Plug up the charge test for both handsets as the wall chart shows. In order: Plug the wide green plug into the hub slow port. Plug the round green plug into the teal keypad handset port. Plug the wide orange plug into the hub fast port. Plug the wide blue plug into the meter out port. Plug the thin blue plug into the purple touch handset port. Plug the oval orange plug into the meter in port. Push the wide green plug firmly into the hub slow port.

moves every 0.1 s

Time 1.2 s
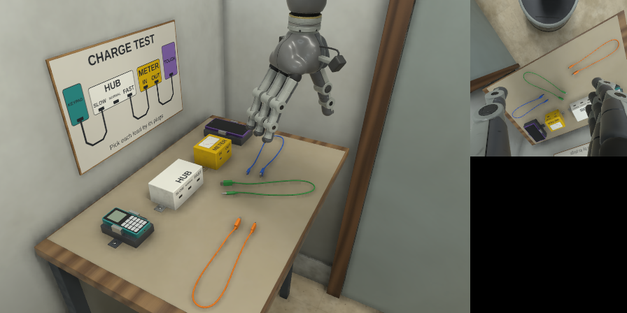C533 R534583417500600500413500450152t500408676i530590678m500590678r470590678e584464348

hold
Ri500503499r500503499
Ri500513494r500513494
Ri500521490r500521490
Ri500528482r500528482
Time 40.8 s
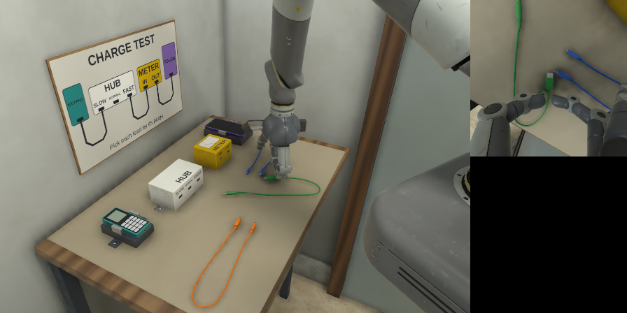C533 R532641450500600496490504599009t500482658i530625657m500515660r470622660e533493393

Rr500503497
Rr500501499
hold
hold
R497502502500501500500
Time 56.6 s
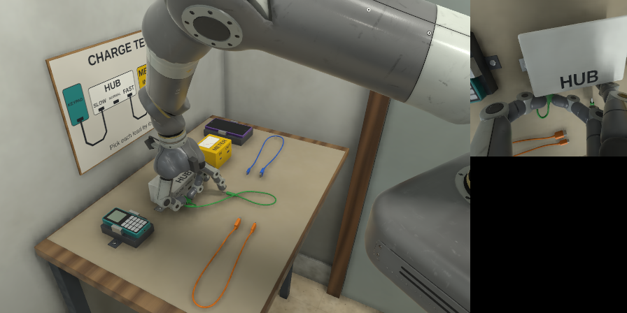C533 R472640418507600506567490574007t500485658i530595676m500515662r470595676e500511343

hold
hold
R497499501
R500499500
R502499499
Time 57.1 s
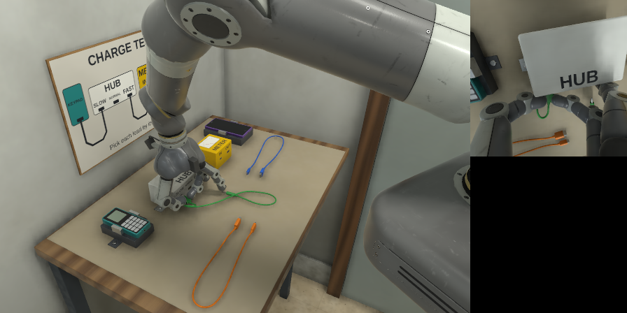C533 R472640418507600507566491574007t500485658i530594676m500515662r470594676e500510342

R504499498
R503498498
hold
hold
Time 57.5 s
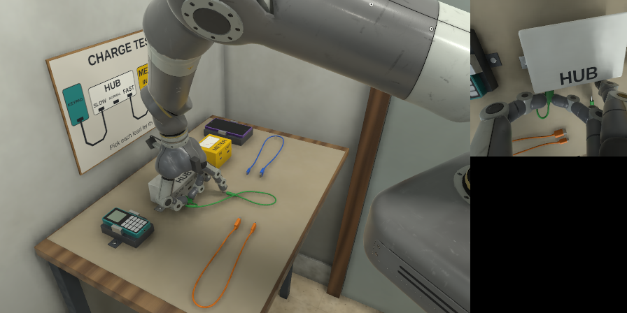C533 R473639417506600507566491574007t500485658i530594676m500515662r470594676e501509342

R499500501
R498500502
R498500501
R498500501
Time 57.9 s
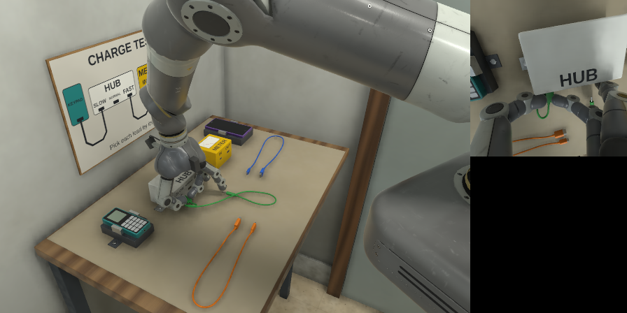C533 R472640417507600507566491574007t500485658i530594676m500515662r470594676e501510342

R497500501
R497500502
R496500502
R495499503
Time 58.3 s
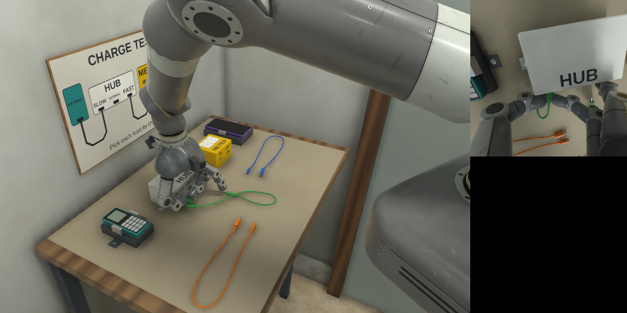C533 R472640417507600506567491574007t500485658i530594676m500515662r470594676e500510342

R494499503
R493499504
R492499504
hold
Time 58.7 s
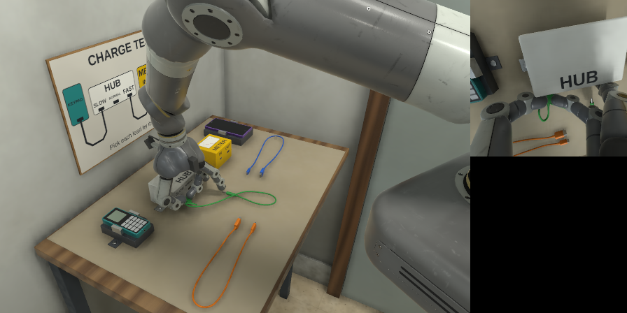C533 R472640418507600506567491574005t500486657i530595676m500515663r470594676e500511343

hold
hold
R498498501
R502498499
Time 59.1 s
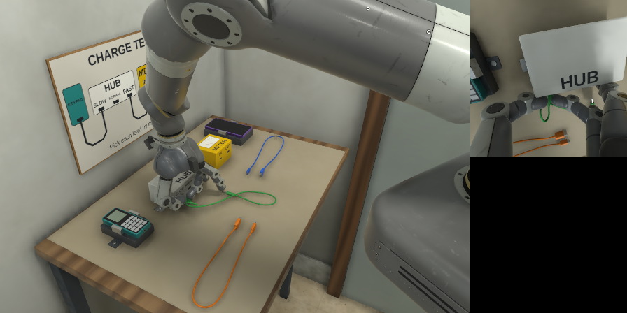C533 R472640418507600507567491574005t500487657i530595676m500515663r470594676e500511343

R506498497
R510499495t500515491m500469477
R509500495
R507500496
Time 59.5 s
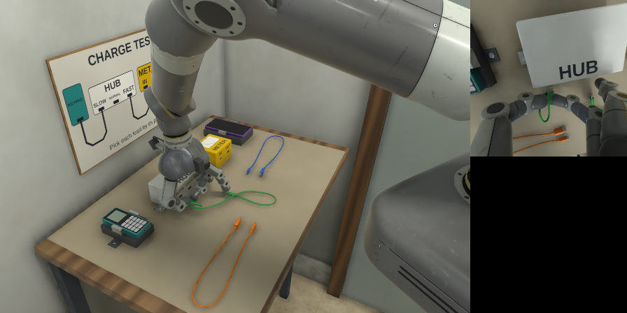C533 R475639416506600507566491574005t500487657i530595676m500515663r470594676e501508341

R505500498
hold
R500500500
hold
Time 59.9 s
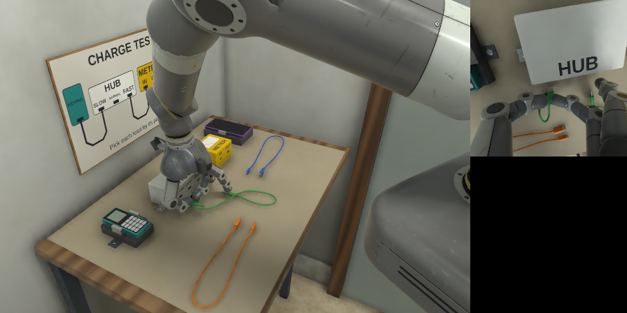C533 R476640415507600507566491574005t500487657i530595676m500515663r470594676e501507341

hold
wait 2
R503501500501496499500
R507503500502492499500
R510505500502489499500
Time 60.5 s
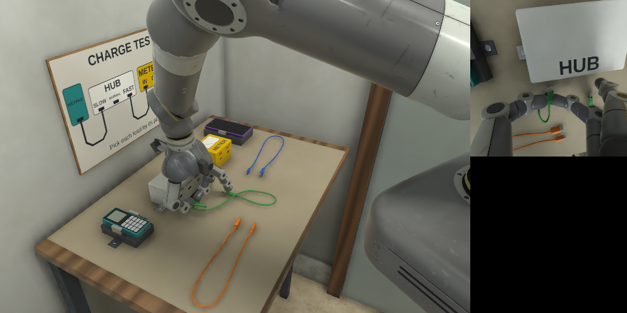C533 R477640416507599509562489578005t500487657i530595676m500515663r470594676e502507341

R511508500501488499500e501498500
R510510500501490499500m500469475
R508511500501493500500
R504509500501496500500
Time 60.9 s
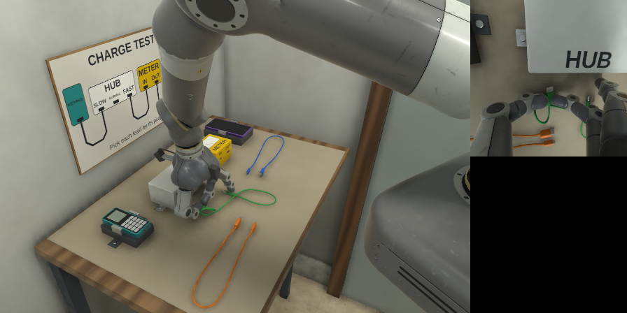C533 R481644416507599511550487586005t500487657i530595676m500515663r470594676e502507342

R501507500t500511494m500475483
Rt500504498m500491495
Rt500499500m500501500
R500502500499500501500t500498500m500502500
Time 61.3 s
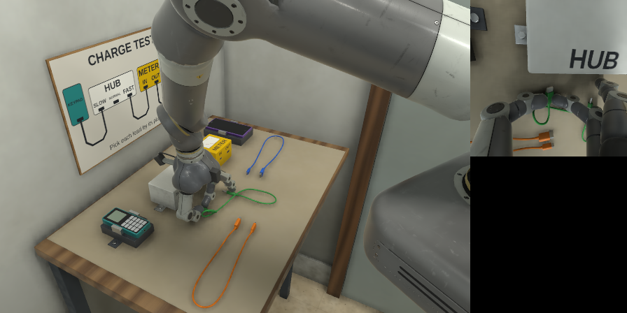C533 R482646416507599513548485587005t500486657i530595676m500515663r470599674e501508341

Rt500496500m500504500
R500501499t500495500m500505500
Rt500495500i500514492m500504498r500507496
Ri500520489m500501498r500514492
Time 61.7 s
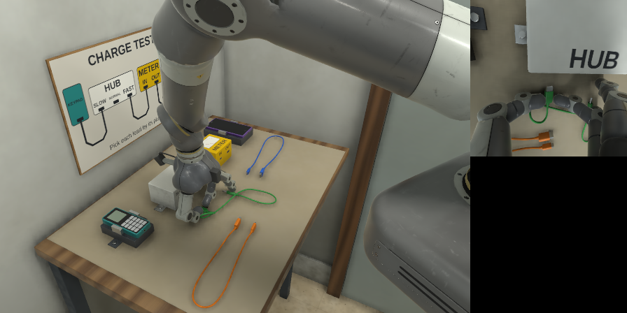C533 R482646416507599513547485587014t500482657i530596675m500519662r470600674e501508341

Rt500498501i500522487m500499498r500518489
Ri500517488r500518487
Ri500511491r500513490
Ri500508494
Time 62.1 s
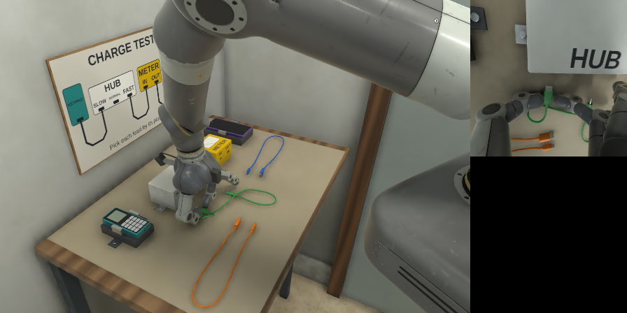C533 R482646415507599512548486587015t500480658i530620661m500519661r470620661e501508342

Rr500504496
R500495500r500502498
R500490500
R500488500
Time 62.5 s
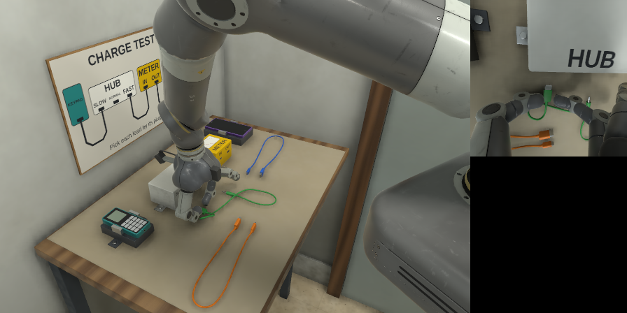C533 R481644415506599512548487587015t500480658i530624657m500519661r470624657e502506342

R501488500
R500491500
hold
R500499500
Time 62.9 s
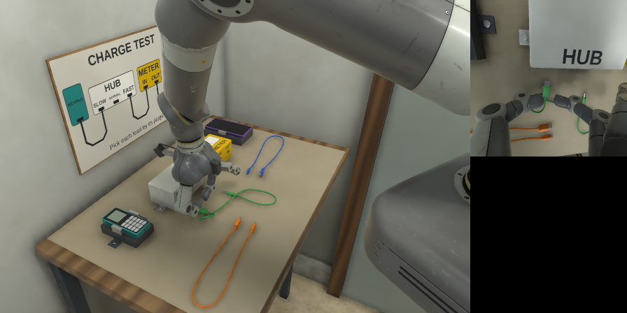C533 R482640415506599512548487587015t500480658i530624657m500519661r470625657e503504341

hold
hold
hold
R500491500500496500500m500499500
R500483500500491500500
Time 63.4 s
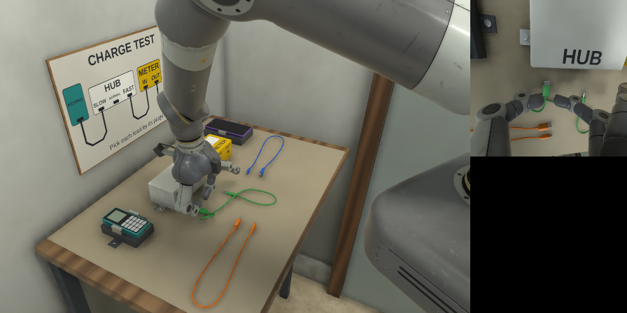C533 R481639416506599512545487588015t500480658i530624657m500518661r470625657e504502341

R501484500500478500500
R501489500500465500500
R500492501500459500500
R501494500500456500500
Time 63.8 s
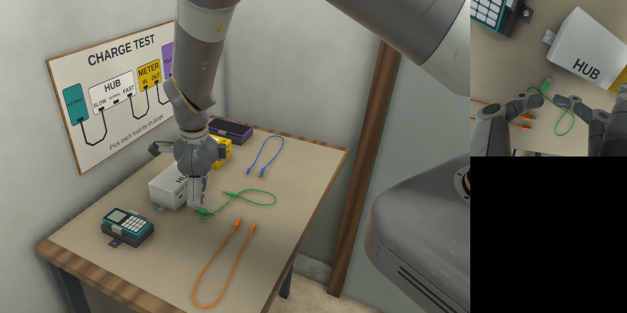C533 R481633416500599514500486599014t500480658i530624657m500518661r470625657e511491347

R501496500500455500500
R500497501499455500500
R501498501499456500500e523486535
R501498501499456501500
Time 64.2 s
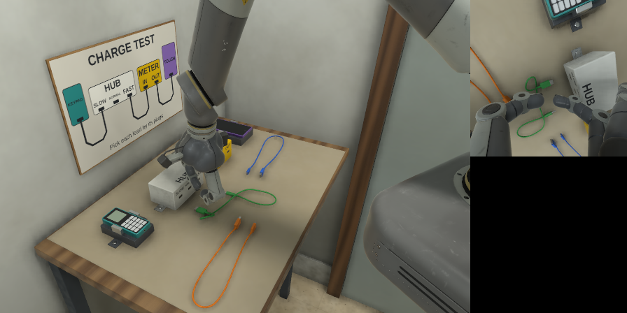C533 R481632416492599511443487581014t500480658i530624657m500518661r470625657e521483361

R501499500499455501500
R500500501500455501500
R500501501500456500500
R500502501499456500500e516503529
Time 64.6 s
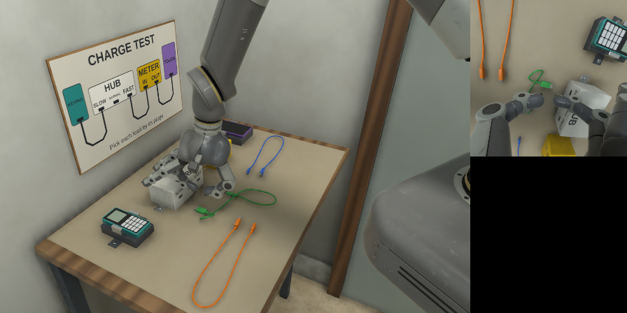C533 R481632416486599503402486517014t500480658i530624657m500518661r470625657e531481376

R500503501499456500500
R500504501499456501500
R500505501499456501500
R500506501500456500500
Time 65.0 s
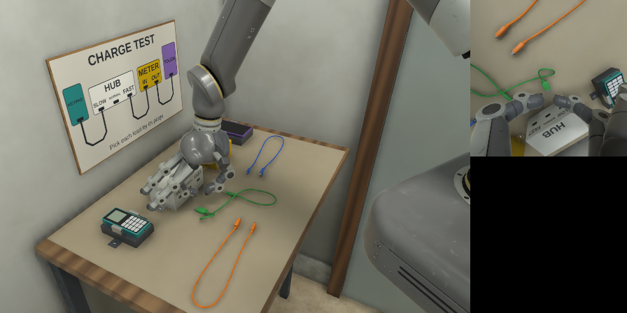C533 R481634416488599493414486450014t500480658i530624657m500518661r470625657e537484388

R499509500500461500500
R499513500500469500500
R500515500500482500500
R500513500500494500500
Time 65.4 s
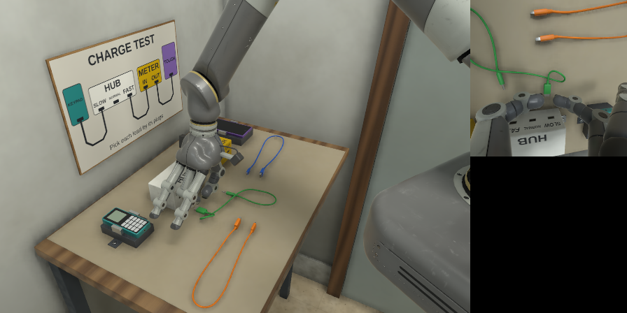C533 R481639416493599488446486417014t500480658i530624657m500518661r470625657e537491395

R500508500
hold
hold
hold
hold
